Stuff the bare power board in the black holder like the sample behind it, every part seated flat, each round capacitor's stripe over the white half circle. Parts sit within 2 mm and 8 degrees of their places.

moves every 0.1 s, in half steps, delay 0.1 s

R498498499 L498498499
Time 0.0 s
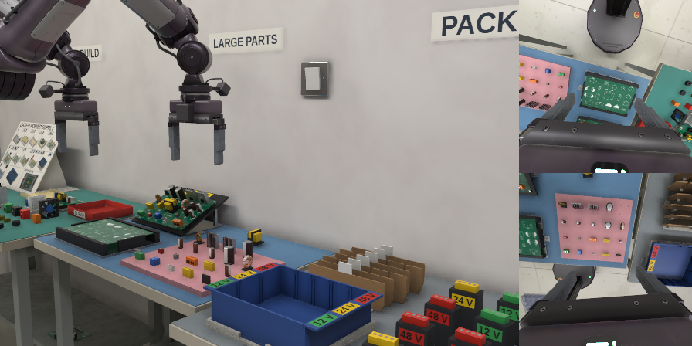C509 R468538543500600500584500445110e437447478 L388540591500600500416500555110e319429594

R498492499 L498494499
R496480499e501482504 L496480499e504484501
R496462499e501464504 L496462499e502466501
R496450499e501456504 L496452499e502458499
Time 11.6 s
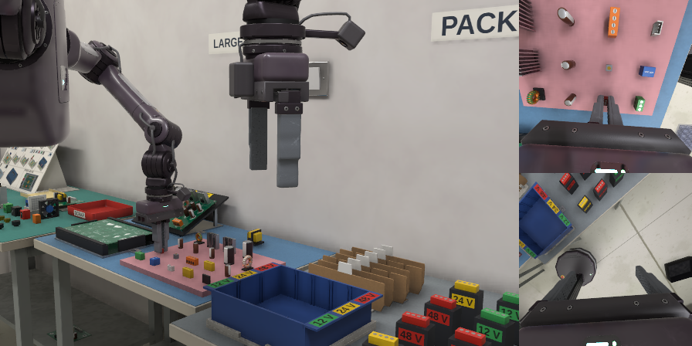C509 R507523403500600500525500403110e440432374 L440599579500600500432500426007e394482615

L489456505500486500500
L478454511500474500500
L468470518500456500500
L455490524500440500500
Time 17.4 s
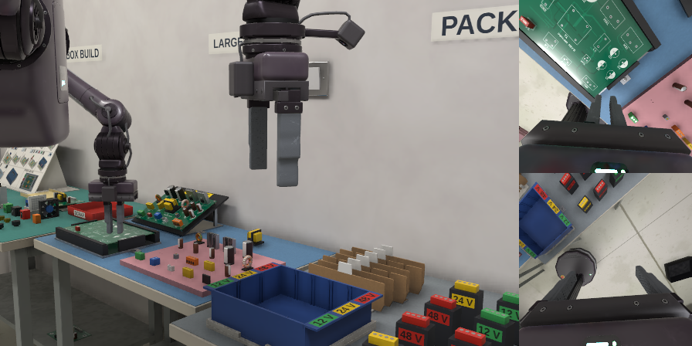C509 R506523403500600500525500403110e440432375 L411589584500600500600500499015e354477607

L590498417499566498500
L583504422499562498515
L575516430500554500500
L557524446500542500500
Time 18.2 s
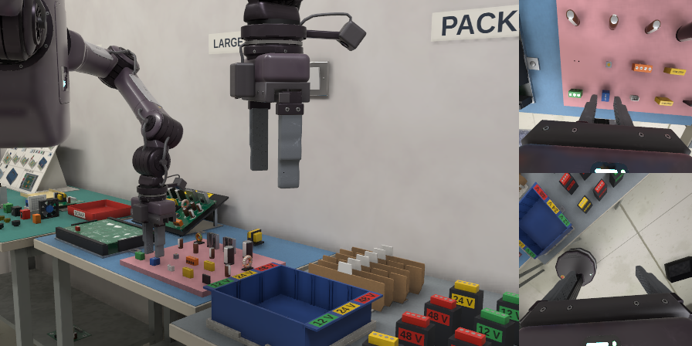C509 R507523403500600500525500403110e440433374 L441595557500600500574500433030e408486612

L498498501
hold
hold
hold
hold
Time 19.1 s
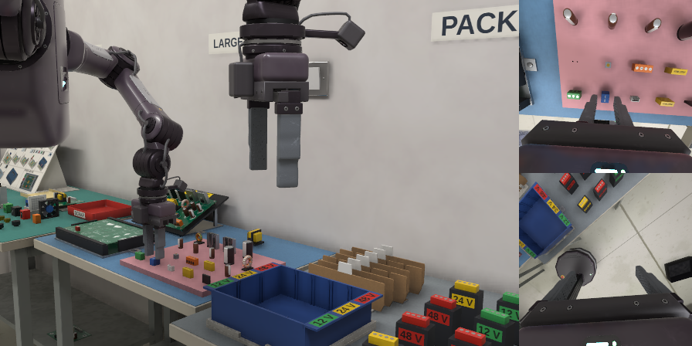C509 R506523403500600500525500403110e440433374 L441597558500600500574500432030e408486612

L501514502500498500480
hold
hold
hold
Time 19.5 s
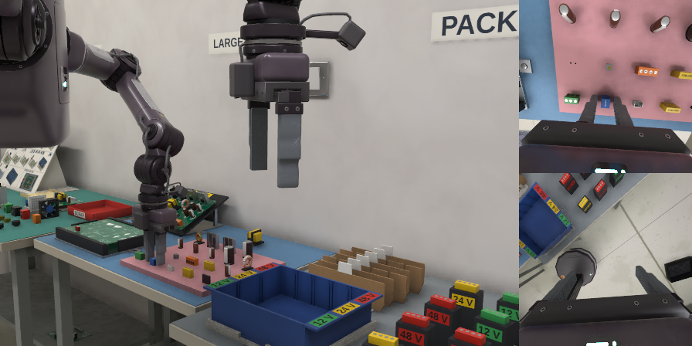C509 R507523403500600500525500403110e440433374 L441599558500600500574500433030e409488611

hold
hold
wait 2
L498496499500500500494
L498482501
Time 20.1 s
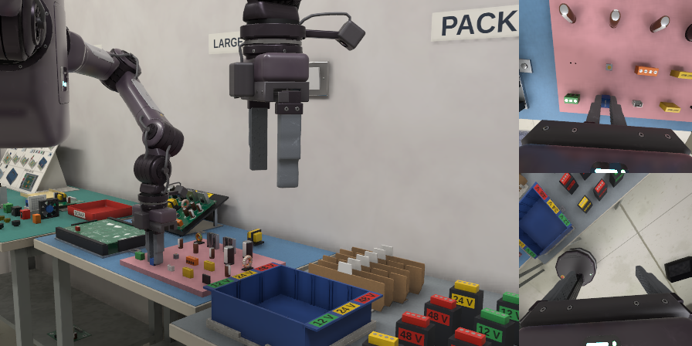C509 R507523403500600500525500403110e440433374 L441599558500600500574500433015e409488611

L495468504500504500500
L481456514500514500500
L465452529500526500500
L444468550500542500500
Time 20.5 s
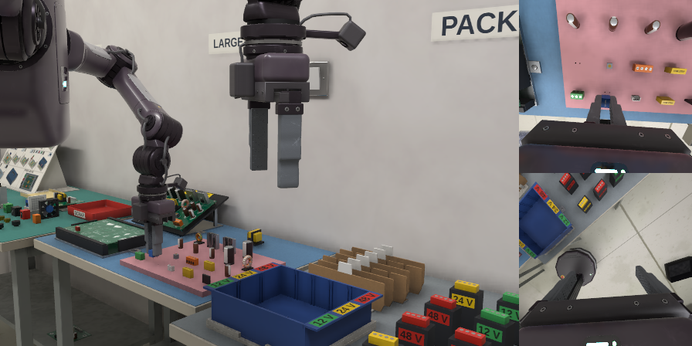C509 R507523403500600500525500403110e440433374 L440593559500600500571500429014e405485613

L427490563500556500500
L417498572499566498500
L410500578499570498500
L410500578500572500500e367466464
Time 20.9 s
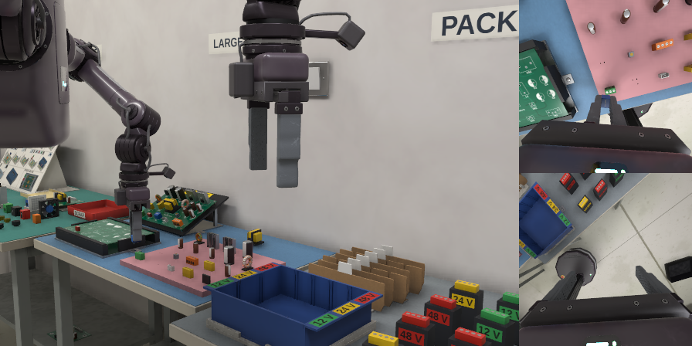C509 R506523403500600500525500403110e440433374 L425589572500600500538500407014e377480614

L411500580502572499500e396448459
L410500583502574499500e414444454
L410500583502574499500e425452451
L414498577502572499500e441456455
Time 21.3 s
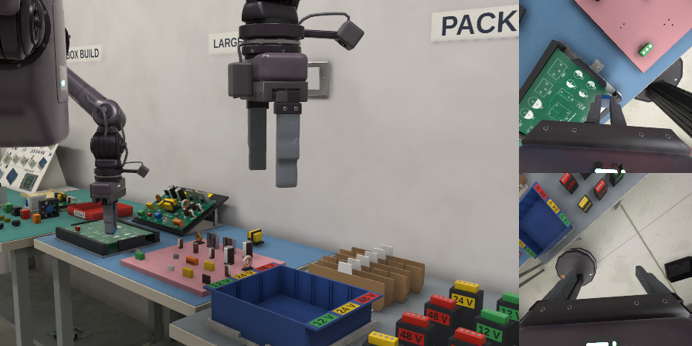C509 R506523403500600500525500403110e440433375 L408589587500600500491500400014e351470605

L419500572500568500500e461460466
L433506557500554500500e479472479
L454510541500536500500e496486493
L475514522501522502500e502498501
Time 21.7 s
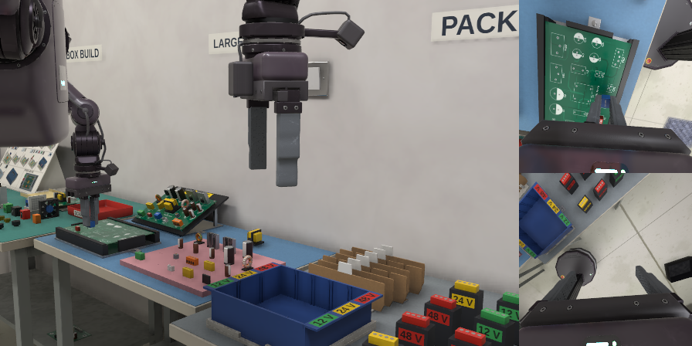C509 R506523403500600500525500403110e440432375 L388589605500600500440500420014e341462596

L492516507e504504507
L498510499e506506507
hold
hold
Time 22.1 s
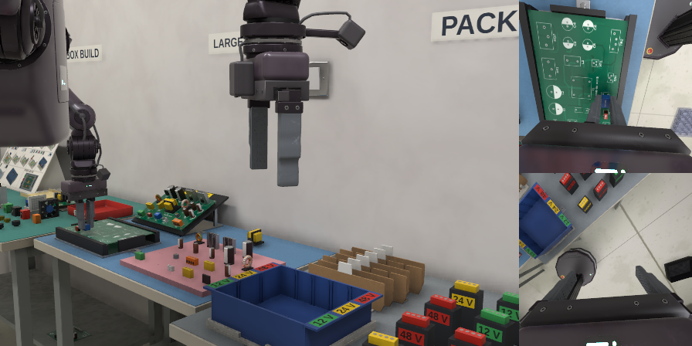C509 R507523403500600500525500403110e440432375 L385592608499600500433499426014e342462597

hold
L502504499499500498500
L502508499
L498506501
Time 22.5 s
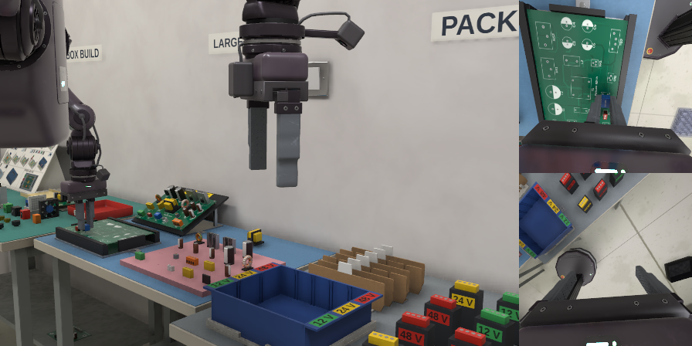C509 R506523403500600500525500403110e440433375 L385593608500600500433500426014e342462597

L494502502
L493502504
L493504504
hold
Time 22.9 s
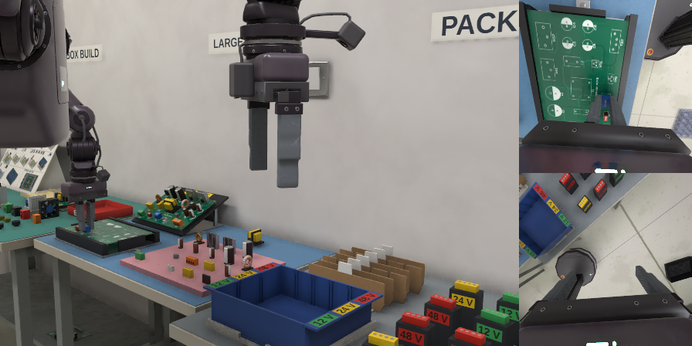C509 R507523403500600500525500403110e440433375 L385593608500600499432500426014e343462598

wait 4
L496506501
L498508501
L498512501
L498516501
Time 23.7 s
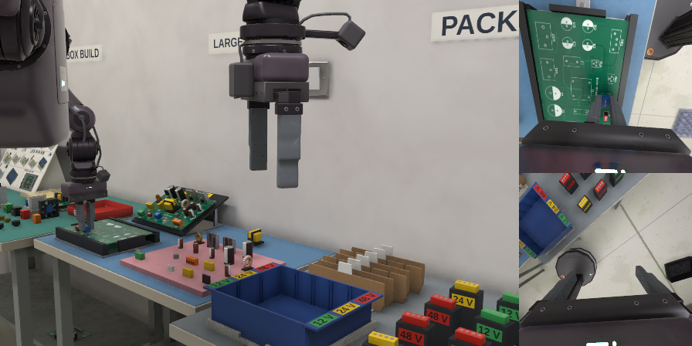C509 R506523403500600500525500403110e440433375 L385593608500600500433500426014e343462598

L498522501
L498524501
L498522501
hold
